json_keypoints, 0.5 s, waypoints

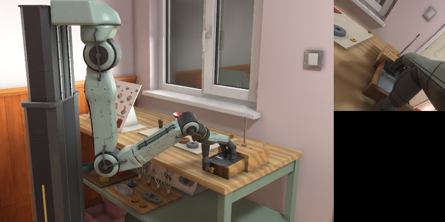R 505 150 46, 19 15 -97, 70 67 24, 96, tips 19 -2 149, 27 112 150, 5 113 150, -16 114 146. Base. Camera 440 -1189 573, -11 97 -23, 99 11 0
{"arm": {"points": [482.2, 131.3, 162.6, 463.9, 111.1, 32.2, 545.3, 188.2, 60.0], "thumb": [19.5, -2.0, 149.0], "index": [27.5, 112.4, 150.0], "middle": [4.6, 112.9, 150.1], "ring": [-16.0, 113.6, 145.6]}, "base": [0.0, 0.0, 0.000]}

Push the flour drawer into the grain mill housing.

{"arm": {"points": [469.0, 95.6, 175.7, 444.6, 70.1, 47.5, 520.1, 153.7, 67.6], "thumb": [19.5, -0.9, 148.9], "index": [27.4, 112.7, 150.0], "middle": [4.7, 113.2, 150.1], "ring": [-15.9, 113.7, 145.5]}}
